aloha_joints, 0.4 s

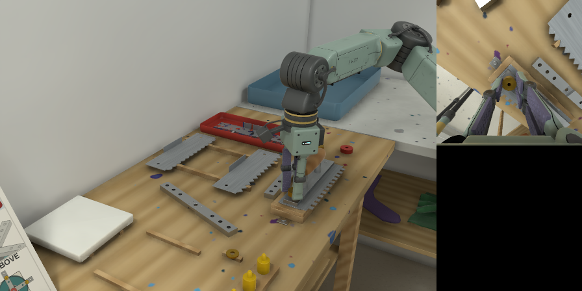R joints 35 108 -78 125 -68 89 36, 546 196 880, 0 0 -100, 83 -56 0, 25. Torso joints 578. Base. Camera 67 890 1366, 65 -63 -43, -70 -71 0
[0.605, 1.893, -1.355, 2.174, -1.186, 1.559, 0.627, 0.21, 0.578, 0.000, 0.000, 0.000]

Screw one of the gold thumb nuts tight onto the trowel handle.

[0.605, 1.895, -1.355, 2.176, -1.185, 1.557, 1.527, 0.00, 0.578, 0.000, 0.000, 0.000]
